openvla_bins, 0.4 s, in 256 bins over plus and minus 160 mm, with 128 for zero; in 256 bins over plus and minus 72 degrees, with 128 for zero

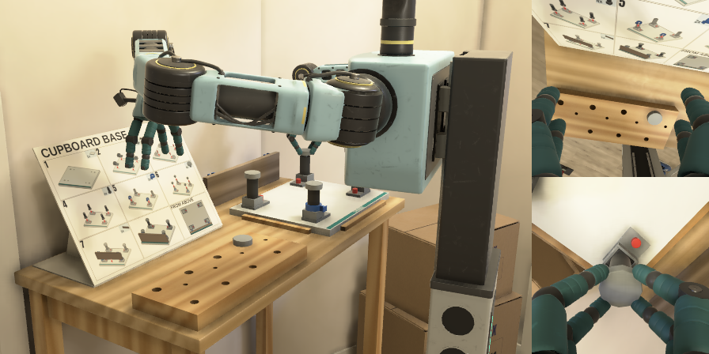R 118 -84 1865, 0 96 27, -99 3 -11, 21, tips 19 -18 130, 19 19 130, -19 18 130, -19 -18 131. L -228 -44 1287, 0 96 27, 40 -24 88, 112, tips 19 66 131, 19 -66 131, -19 -66 131, -19 66 131. Base. Camera 512, 0 -96 -27

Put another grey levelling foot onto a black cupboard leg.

128 128 127 129 125 127 51 129 119 130 126 145 134 126 143 133 126 111 134 128 128 128 128 128 128 255 128 128 128 128 128 128 128 128 128 128 128 128 128 128 128
